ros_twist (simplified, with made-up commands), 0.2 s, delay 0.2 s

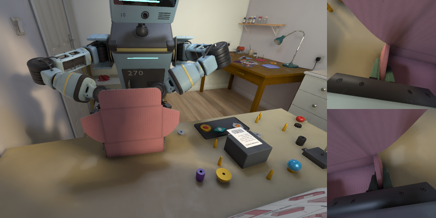R 587 -150 29, 55 4 -84, 7 -100 1, 9. L 567 74 31, 55 4 -84, 8 -100 1, 10. Base. Camera 1083 19 476, -86 10 -49, 10 99 2

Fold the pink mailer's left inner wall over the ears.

right_twist: {linear: {x: 0.002, y: -0.004, z: 0.001}, angular: {x: -0.17, y: 0.00, z: -0.08}}
right_gripper: {position: 0.024}
left_twist: {linear: {x: -0.004, y: 0.006, z: -0.004}, angular: {x: 0.18, y: 0.01, z: 0.04}}
left_gripper: {position: 0.025}
cmd_vel: {linear: {x: 0.000, y: 0.000}, angular: {z: 0.00}}
